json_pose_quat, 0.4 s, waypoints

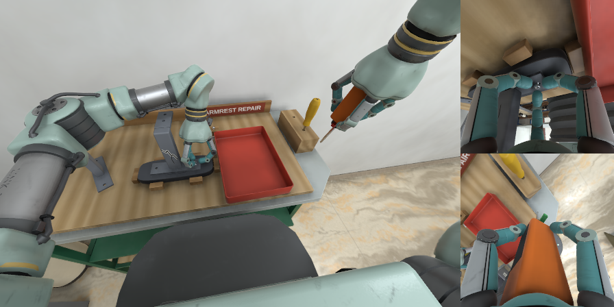R 372 -321 1099, 28 -8 -96, -90 -36 -23, 41, tips 0 -28 145, 28 16 146, -23 12 146. L 445 52 904, -30 16 -94, -1 -99 -17, 18, tips 0 17 133, 15 -9 132, -15 -9 133. Base. Head -8 48. Camera 103 -14 1317, 66 -10 -75, -15 -99 0
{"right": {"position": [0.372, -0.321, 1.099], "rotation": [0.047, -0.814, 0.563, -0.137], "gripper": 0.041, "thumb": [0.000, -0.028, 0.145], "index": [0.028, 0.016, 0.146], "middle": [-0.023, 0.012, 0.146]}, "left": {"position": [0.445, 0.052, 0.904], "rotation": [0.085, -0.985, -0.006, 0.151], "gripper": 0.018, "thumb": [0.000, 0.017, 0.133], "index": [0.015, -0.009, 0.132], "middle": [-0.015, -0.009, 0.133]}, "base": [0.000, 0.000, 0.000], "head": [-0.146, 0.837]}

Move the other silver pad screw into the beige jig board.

{"right": {"position": [0.372, -0.321, 1.100], "gripper": 0.026, "thumb": [0.000, 0.001, 0.129], "index": [-0.010, -0.006, 0.121], "middle": [0.013, -0.008, 0.119]}, "left": {"position": [0.445, 0.052, 0.903], "gripper": 0.007, "thumb": [0.000, 0.011, 0.133], "index": [0.010, -0.006, 0.133], "middle": [-0.009, -0.005, 0.133]}}
